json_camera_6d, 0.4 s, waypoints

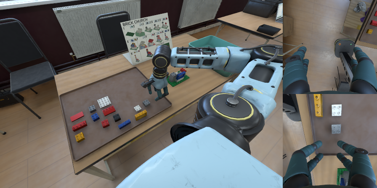R 78 0 603, 0 63 78, -54 -65 53, 36, tips 19 -26 131, 19 26 131, -19 26 131, -19 -26 131. L -483 204 143, 0 64 77, 72 -53 45, 112, tips 19 66 131, 19 -66 131, -19 -66 131, -19 66 131. Head -44 50. Camera 555, 0 -64 -77
{"right": {"position": [0.078, 0.000, 0.603], "rotation": [-0.842, 0.421, -0.337, -0.539, -0.654, 0.530], "gripper": 0.036, "thumb": [0.019, -0.026, 0.131], "index": [0.019, 0.026, 0.131], "middle": [-0.019, 0.026, 0.131], "ring": [-0.019, -0.026, 0.131]}, "left": {"position": [-0.483, 0.204, 0.143], "rotation": [-0.696, -0.550, 0.462, 0.718, -0.533, 0.448], "gripper": 0.112, "thumb": [0.019, 0.066, 0.131], "index": [0.019, -0.066, 0.131], "middle": [-0.019, -0.066, 0.131], "ring": [-0.019, 0.066, 0.131]}, "head": [-0.769, 0.873]}

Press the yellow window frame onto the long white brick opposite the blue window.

{"right": {"position": [-0.004, 0.078, 0.557], "rotation": [-0.855, 0.396, -0.336, -0.519, -0.655, 0.549], "gripper": 0.036, "thumb": [0.019, -0.026, 0.131], "index": [0.019, 0.026, 0.131], "middle": [-0.019, 0.026, 0.131], "ring": [-0.019, -0.026, 0.131]}, "left": {"position": [-0.484, 0.204, 0.143], "rotation": [-0.696, -0.549, 0.462, 0.718, -0.534, 0.446], "gripper": 0.112, "thumb": [0.019, 0.066, 0.131], "index": [0.019, -0.066, 0.131], "middle": [-0.019, -0.066, 0.131], "ring": [-0.019, 0.066, 0.131]}, "head": [-0.768, 0.873]}
